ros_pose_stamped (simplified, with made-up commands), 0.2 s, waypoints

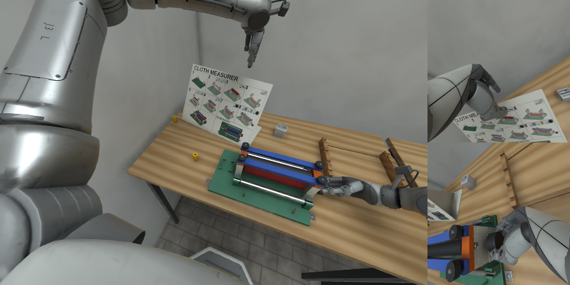R 490 -245 52, -24 90 -36, 76 -5 -65, 38, tips 14 22 133, 25 75 135, 6 76 134, -12 47 60. L 765 106 342, 0 0 -100, -100 -1 0, 24, tips 14 -23 134, 16 -79 136, 7 -47 80, -11 -43 71. Base. Camera 130 26 547, 64 24 -73, 35 -94 0
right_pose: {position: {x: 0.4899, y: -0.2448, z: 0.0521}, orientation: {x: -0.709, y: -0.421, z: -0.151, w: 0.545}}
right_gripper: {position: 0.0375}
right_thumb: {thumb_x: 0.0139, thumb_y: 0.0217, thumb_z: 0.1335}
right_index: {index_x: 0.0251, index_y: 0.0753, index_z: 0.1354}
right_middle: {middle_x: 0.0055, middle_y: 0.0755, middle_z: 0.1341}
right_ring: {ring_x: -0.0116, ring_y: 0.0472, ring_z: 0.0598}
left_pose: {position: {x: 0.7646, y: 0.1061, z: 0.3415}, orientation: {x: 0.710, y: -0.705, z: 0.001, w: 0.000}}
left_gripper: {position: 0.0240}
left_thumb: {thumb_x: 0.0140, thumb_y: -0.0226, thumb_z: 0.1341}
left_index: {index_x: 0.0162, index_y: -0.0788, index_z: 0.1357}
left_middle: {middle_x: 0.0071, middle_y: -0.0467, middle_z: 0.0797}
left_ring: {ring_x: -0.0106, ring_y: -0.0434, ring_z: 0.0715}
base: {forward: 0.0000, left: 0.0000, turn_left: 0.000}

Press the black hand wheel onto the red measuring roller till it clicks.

right_pose: {position: {x: 0.4900, y: -0.2444, z: 0.0523}, orientation: {x: -0.708, y: -0.422, z: -0.151, w: 0.546}}
right_gripper: {position: 0.0405}
right_thumb: {thumb_x: 0.0138, thumb_y: 0.0205, thumb_z: 0.1335}
right_index: {index_x: 0.0252, index_y: 0.0771, index_z: 0.1353}
right_middle: {middle_x: 0.0055, middle_y: 0.0767, middle_z: 0.1342}
right_ring: {ring_x: -0.0116, ring_y: 0.0473, ring_z: 0.0598}
left_pose: {position: {x: 0.7646, y: 0.1072, z: 0.3413}, orientation: {x: 0.708, y: -0.707, z: 0.002, w: -0.001}}
left_gripper: {position: 0.0237}
left_thumb: {thumb_x: 0.0138, thumb_y: -0.0225, thumb_z: 0.1341}
left_index: {index_x: 0.0161, index_y: -0.0790, index_z: 0.1349}
left_middle: {middle_x: 0.0071, middle_y: -0.0470, middle_z: 0.0795}
left_ring: {ring_x: -0.0106, ring_y: -0.0430, ring_z: 0.0713}
base: {forward: 0.0000, left: 0.0000, turn_left: 0.001}
